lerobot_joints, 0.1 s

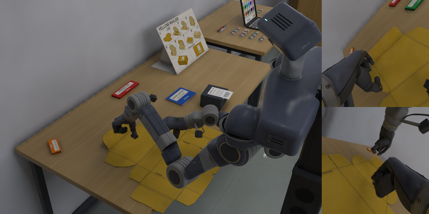R joints -13 0 -14 110 0 -47 0, 472 4 78, 40 20 -90, 80 40 44, 0, tips 21 44 80, 17 48 125, 6 44 75, -10 40 66, -22 39 60. L joints -8 42 -8 77 3 -90 7, 588 84 101, -12 2 -99, -98 16 12, 26, tips 16 -19 107, 16 -75 108, 6 -43 74, -10 -40 66, -21 -39 60. Torso joints 550. Base. Camera -153 977 1040, 45 -69 -57, -84 -55 1
{"right_j1.pos": -12.7, "right_j2.pos": 0.0, "right_j3.pos": -13.8, "right_j4.pos": 110.0, "right_j5.pos": 0.4, "right_j6.pos": -46.7, "right_j7.pos": -0.2, "right_grip.pos": 0, "right_thumb_x.pos": 21.3, "right_thumb_y.pos": 43.9, "right_thumb_z.pos": 80.3, "right_index_x.pos": 17.5, "right_index_y.pos": 48.2, "right_index_z.pos": 124.7, "right_middle_x.pos": 6.2, "right_middle_y.pos": 43.7, "right_middle_z.pos": 74.6, "right_ring_x.pos": -10.0, "right_ring_y.pos": 40.2, "right_ring_z.pos": 66.0, "right_little_x.pos": -22.3, "right_little_y.pos": 38.9, "right_little_z.pos": 59.9, "left_j1.pos": -7.6, "left_j2.pos": 42.3, "left_j3.pos": -8.2, "left_j4.pos": 77.4, "left_j5.pos": 2.5, "left_j6.pos": -89.5, "left_j7.pos": 6.7, "left_grip.pos": 27, "left_thumb_x.pos": 15.8, "left_thumb_y.pos": -18.6, "left_thumb_z.pos": 106.6, "left_index_x.pos": 16.2, "left_index_y.pos": -75.2, "left_index_z.pos": 107.8, "left_middle_x.pos": 6.3, "left_middle_y.pos": -43.2, "left_middle_z.pos": 74.2, "left_ring_x.pos": -9.8, "left_ring_y.pos": -40.0, "left_ring_z.pos": 66.3, "left_little_x.pos": -21.2, "left_little_y.pos": -39.2, "left_little_z.pos": 59.8, "t1.pos": 550.3, "forward.pos": 0.0, "left.pos": 0.0, "turn_left.pos": 0.0}

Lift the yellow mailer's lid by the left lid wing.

{"right_j1.pos": -12.5, "right_j2.pos": 0.7, "right_j3.pos": -13.6, "right_j4.pos": 109.1, "right_j5.pos": 0.9, "right_j6.pos": -46.7, "right_j7.pos": -0.4, "right_grip.pos": 0, "right_thumb_x.pos": 21.7, "right_thumb_y.pos": 44.3, "right_thumb_z.pos": 80.5, "right_index_x.pos": 17.5, "right_index_y.pos": 48.4, "right_index_z.pos": 124.7, "right_middle_x.pos": 6.4, "right_middle_y.pos": 44.1, "right_middle_z.pos": 75.2, "right_ring_x.pos": -10.2, "right_ring_y.pos": 40.2, "right_ring_z.pos": 66.3, "right_little_x.pos": -22.2, "right_little_y.pos": 38.7, "right_little_z.pos": 60.3, "left_j1.pos": -7.6, "left_j2.pos": 42.7, "left_j3.pos": -8.1, "left_j4.pos": 76.1, "left_j5.pos": 2.7, "left_j6.pos": -88.9, "left_j7.pos": 6.6, "left_grip.pos": 27, "left_thumb_x.pos": 15.9, "left_thumb_y.pos": -18.5, "left_thumb_z.pos": 106.5, "left_index_x.pos": 15.9, "left_index_y.pos": -74.7, "left_index_z.pos": 107.7, "left_middle_x.pos": 6.2, "left_middle_y.pos": -43.6, "left_middle_z.pos": 74.8, "left_ring_x.pos": -9.9, "left_ring_y.pos": -40.0, "left_ring_z.pos": 66.3, "left_little_x.pos": -20.9, "left_little_y.pos": -39.3, "left_little_z.pos": 59.9, "t1.pos": 550.3, "forward.pos": -21.3, "left.pos": -1.2, "turn_left.pos": 0.1}
